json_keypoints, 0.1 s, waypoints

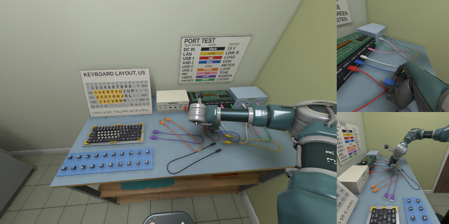R 528 -261 70, 41 -4 -91, -9 -100 0, 4, tips 18 33 106, 19 59 108, 6 45 63, -10 43 55, -22 42 51. Base. Head -4 45. Camera 135 -10 572, 70 -5 -71, -7 -100 0
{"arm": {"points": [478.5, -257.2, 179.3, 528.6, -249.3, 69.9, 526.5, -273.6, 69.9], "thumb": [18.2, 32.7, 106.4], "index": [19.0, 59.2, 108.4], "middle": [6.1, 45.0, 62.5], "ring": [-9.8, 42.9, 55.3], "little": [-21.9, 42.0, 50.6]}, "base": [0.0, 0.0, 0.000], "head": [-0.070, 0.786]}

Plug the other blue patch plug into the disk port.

{"arm": {"points": [504.3, -201.2, 179.9, 553.9, -197.5, 70.2, 551.2, -217.3, 70.1], "thumb": [18.3, 38.4, 102.9], "index": [20.2, 50.3, 103.5], "middle": [6.1, 45.1, 62.4], "ring": [-9.9, 42.7, 55.5], "little": [-20.8, 40.4, 51.9]}, "base": [0.1, -0.6, 0.000], "head": [-0.067, 0.786]}
